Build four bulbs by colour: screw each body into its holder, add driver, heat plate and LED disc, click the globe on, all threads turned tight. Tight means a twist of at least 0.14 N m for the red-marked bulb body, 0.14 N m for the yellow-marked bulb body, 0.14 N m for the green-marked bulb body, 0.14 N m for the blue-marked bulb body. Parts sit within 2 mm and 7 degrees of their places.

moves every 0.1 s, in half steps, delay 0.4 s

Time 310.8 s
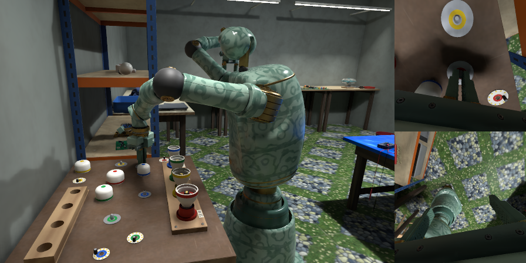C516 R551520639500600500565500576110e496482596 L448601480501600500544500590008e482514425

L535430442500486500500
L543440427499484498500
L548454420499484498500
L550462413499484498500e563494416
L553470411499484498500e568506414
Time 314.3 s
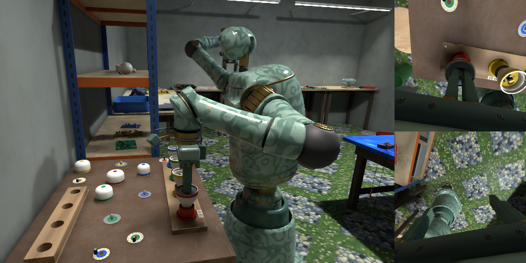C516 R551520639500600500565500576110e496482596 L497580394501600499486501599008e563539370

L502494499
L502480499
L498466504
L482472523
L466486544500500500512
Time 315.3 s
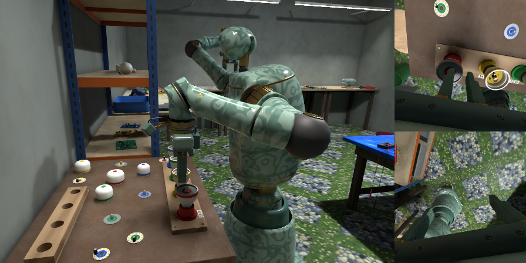C516 R551520638500600500565500576110e496482596 L489575404501600499486501599026e553531370

L433512585
L432512586e401464550
L432512586e404468557
L433512585
L433514585
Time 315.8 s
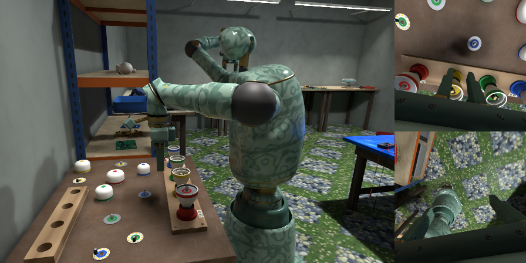C516 R551520638500600500565500576110e496482596 L473577425502600499486501599026e525517377

L433514585
L433514585
L433516582
L433518582
L432518584
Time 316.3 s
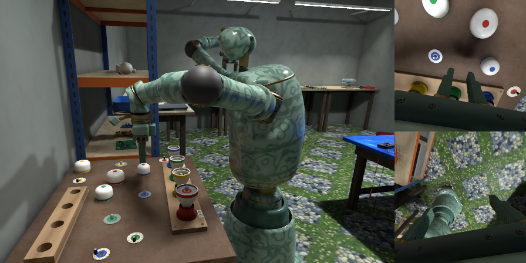C516 R551520639500600500565500576110e496482596 L453582450502600499486501599026e501512395

L433520582
L438522578
L442524575
L454524557
L468520540
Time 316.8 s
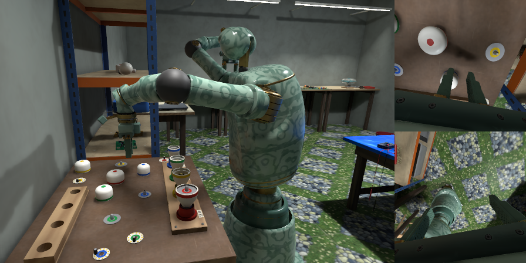C516 R551520639500600500565500576110e496482596 L436587471502600499486501599026e484516420

L483512520
L494504505
hold
hold
L499512498
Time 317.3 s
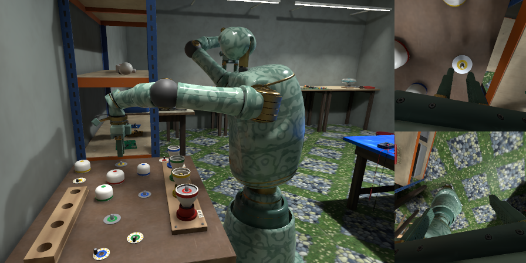C516 R551520639500600500565500576110e496482596 L426593485501600499486501599026e478523437

L499524498
L500532500
L500532500
L500526500
L502518499
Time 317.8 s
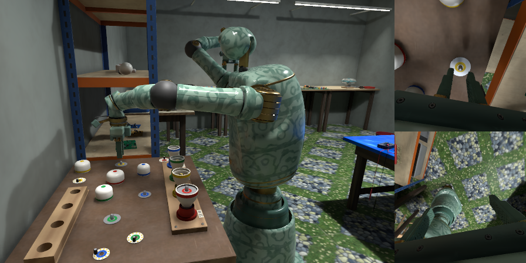C516 R551520639500600500565500576110e496482596 L426595484501600499486501599026e478525438

L503510500
hold
hold
L500498500500500500474
hold
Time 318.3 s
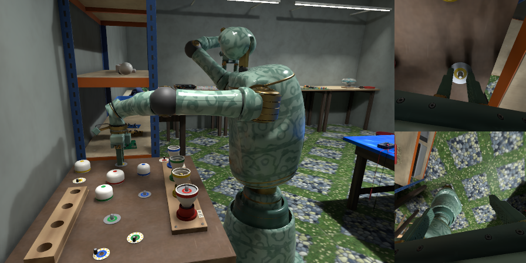C516 R551520639500600500565500576110e496482596 L426602484501600499486501599026e478529438

hold
hold
hold
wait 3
L502496499
L509482492
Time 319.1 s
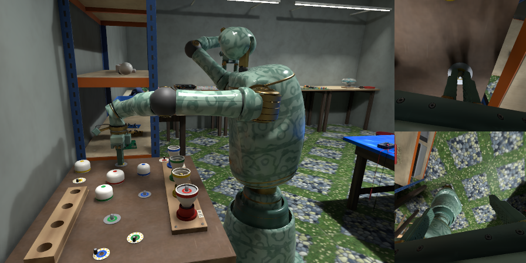C516 R551520639500600500565500576110e496482596 L425602484501600499486501599008e478529438

L520466480
L537456463
L553456451e525448427
L565458440e533450418
L571462435
L573466431
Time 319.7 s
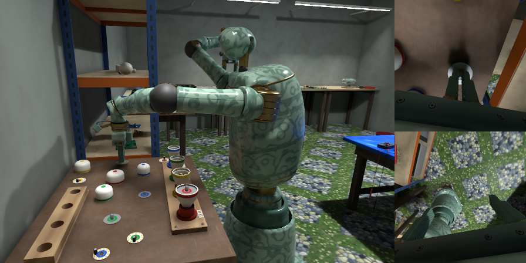C516 R551520639500600500565500576110e496482596 L430596480500600499486501599008e479523431

L573468431
L573472431
L574474430
L574476430
L574476430
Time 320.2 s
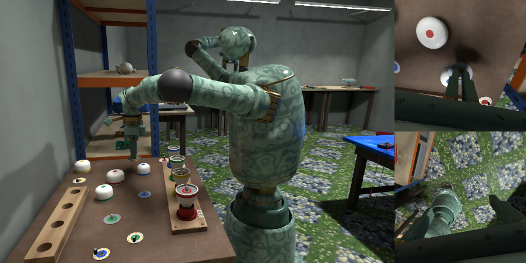C516 R551520639500600500565500576110e496482596 L450585461500600500486500599008e491513407

L574478430
L574480430
L574482430
L574482430
L574484433
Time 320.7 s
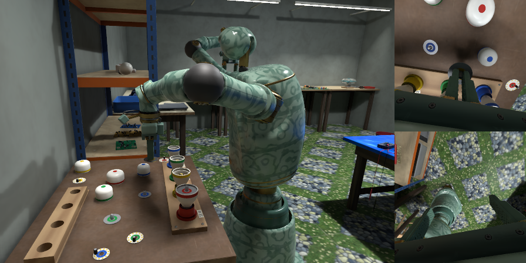C516 R551520639500600500565500576110e496482596 L469579442500600500486500599008e510511387

L568488438
L554494449
L539498462
L520500480
L508500494
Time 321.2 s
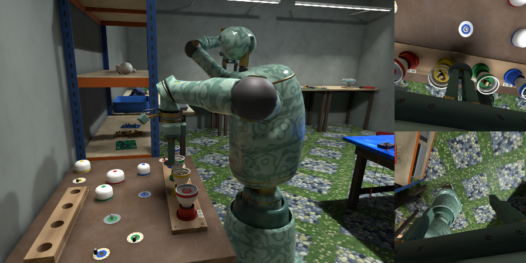C516 R551520638500600500565500576110e496482596 L487575426500600500486500599008e536519373

L502500499
hold
hold
L499508498
L499516498
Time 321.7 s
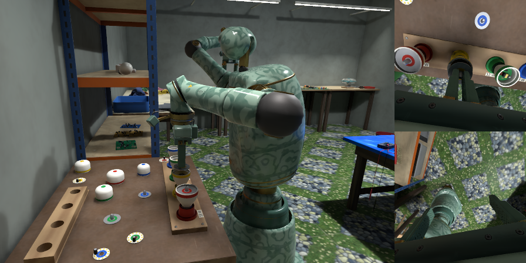C516 R551520639500600500565500576110e496482596 L492575421501600499486501599008e543523371

L500518497
L502516499
L500514500
L500510500
L500506500
hold
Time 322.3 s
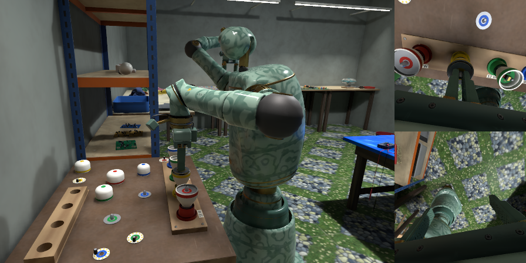C516 R551520638500600500565500576110e496482596 L492578421501600499486501599008e543524371

hold
hold
L502500499500500500510
L502500499500500500506
hold
L501500502
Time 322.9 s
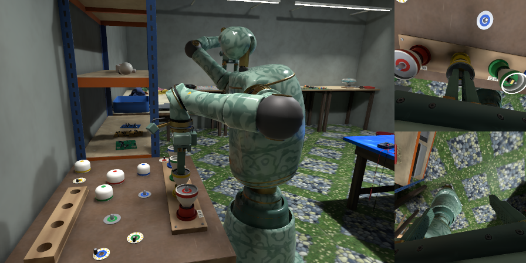C516 R551520639500600500565500576110e496482596 L491580421501600499486501599008e543524371

L501490502
L500470500
L488466492
L468478480
L445494465500500500512
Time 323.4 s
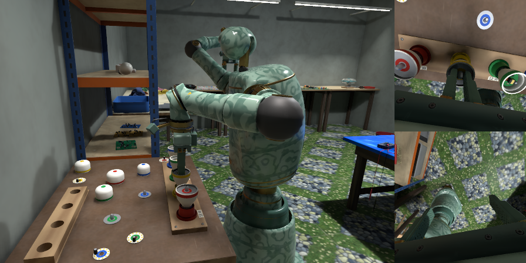C516 R551520639500600500565500576110e496482596 L492578421501600499486501599014e543524371

L426508452
L417516447
L415522446e458486515
L414526444e450484516
L414530444
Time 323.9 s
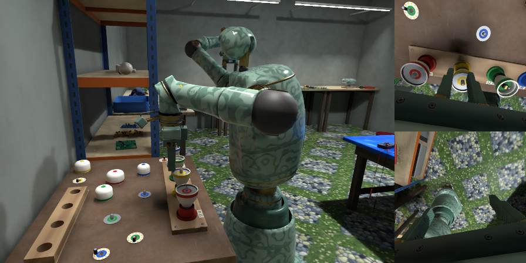C516 R551520639500600500565500576110e496482596 L480575414501600500486500599026e539522372

L419538448
L425544451
L438544461
L457540474
L476528484
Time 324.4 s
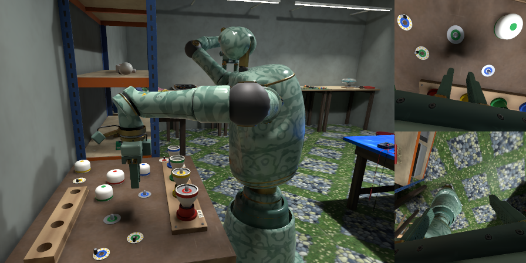C516 R551520639500600500565500576110e496482596 L458583399502600500486500599026e525519377

L489512493
hold
hold
hold
L503512500
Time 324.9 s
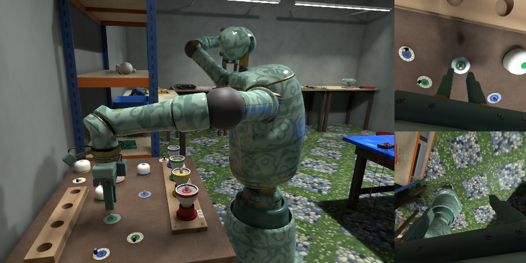C516 R551520638500600500565500576110e496482596 L447592393501600500486500599026e516522381

L504526502
L503532500
L501532502
L500528500
L500520500
L500508500
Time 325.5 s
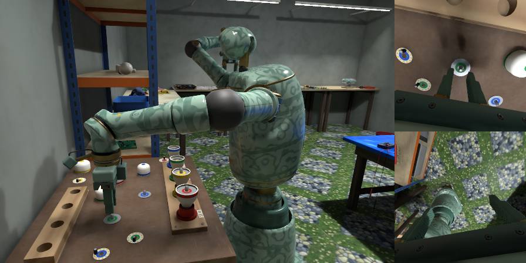C516 R551520639500600500565500576110e496482596 L447596393501600500486501599026e516524380

hold
L503500500
L503500500500500500474
hold
hold
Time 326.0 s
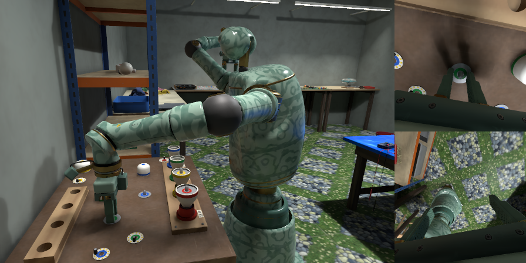C516 R551520639500600500565500576110e496482596 L447601393501600500486501599026e515526381

hold
L503488503
L506470508
L516452523
L530444542
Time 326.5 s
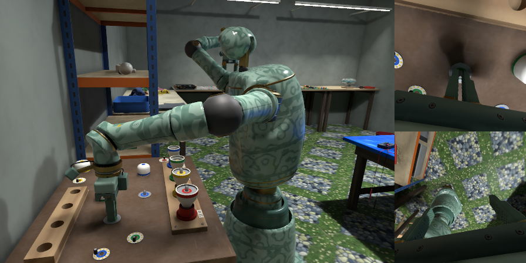C516 R551520639500600500565500576110e496482596 L448602393501600500486501599008e515526381

L542444559e522470492
L551448570
L554454577
L556464579
L558466582
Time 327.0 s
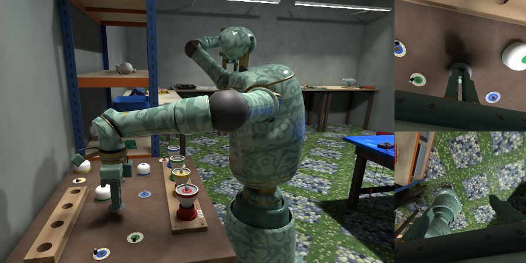C516 R551520638500600500565500576110e496482596 L452591400500600499486501599008e520521379

L558470582
L560472583
L560476583
L558480582
L556484579
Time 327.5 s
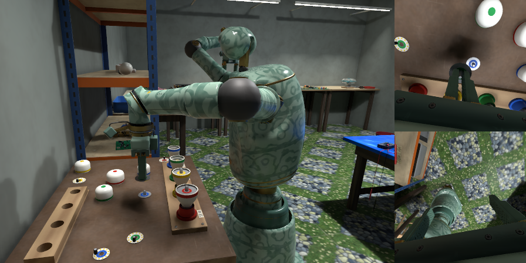C516 R551520638500600500565500576110e496482596 L468579423500600499486501599008e524515378

L551490570e477468522
L539496553e480470522
L526498533e486482514
L510498515
L504500505
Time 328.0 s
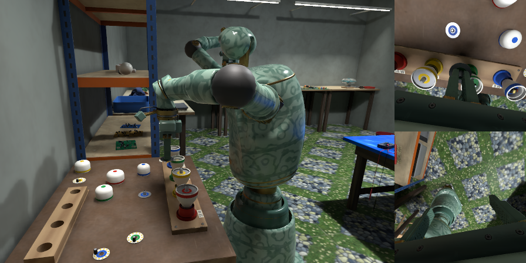C516 R551520639500600500565500576110e496482596 L482575442500600499486501599008e519508382

hold
hold
L500508500
L503516500
L503520500
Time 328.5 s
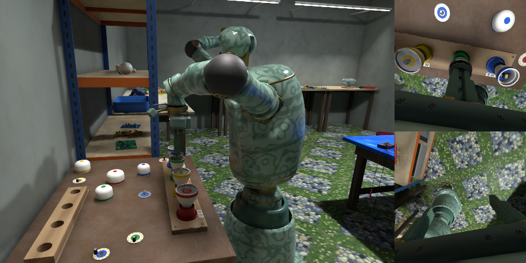C516 R551520638500600500565500576110e496482596 L486575448501600499486501599008e517506384

L500518500
L500514500
L500510500
hold
hold
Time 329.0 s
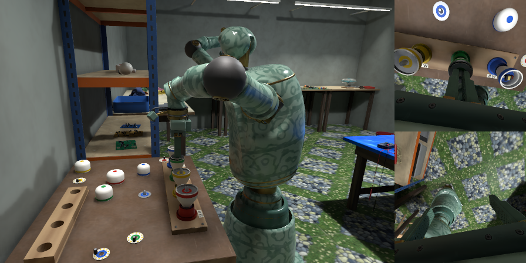C516 R551520639500600500565500576110e496482596 L487578448501600499486501599008e516508384

hold
L502502499500500500510
L502502499500500500506
hold
hold
L500488500
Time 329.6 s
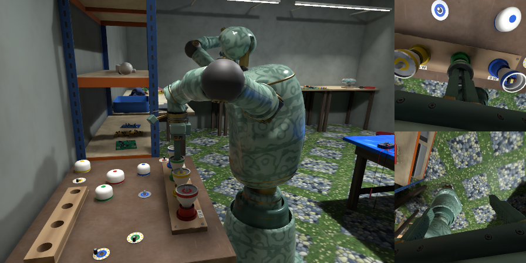C516 R551520639500600500565500576110e496482596 L486580448501600499486501599017e516508384

L500470500
L494464492
L476474478
L459492461500500500512
L445508447
